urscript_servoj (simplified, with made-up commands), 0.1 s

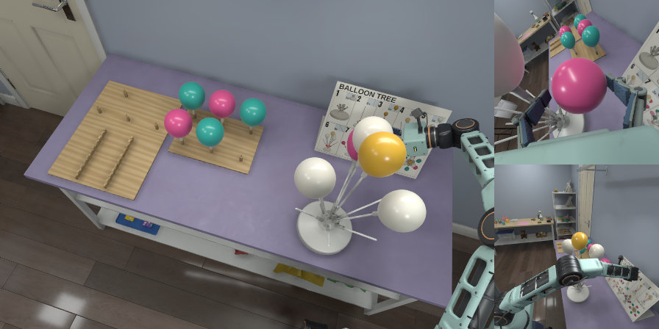R joints 10 50 16 65 47 77 -93, 636 222 297, -8 85 -53, 97 -7 -25, 121. Torso joints 377. Base. Camera -66 442 1225, 48 11 -87, 30 -95 5
servoj([0.1776, 0.8787, 0.2869, 1.1417, 0.8200, 1.3419, -1.6239])
rq_move(31)
set_torso([0.377])
set_base([0.000, 0.000, 0.0000])

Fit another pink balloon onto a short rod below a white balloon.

servoj([0.1972, 0.8734, 0.2844, 1.1222, 0.8131, 1.3746, -1.6161])
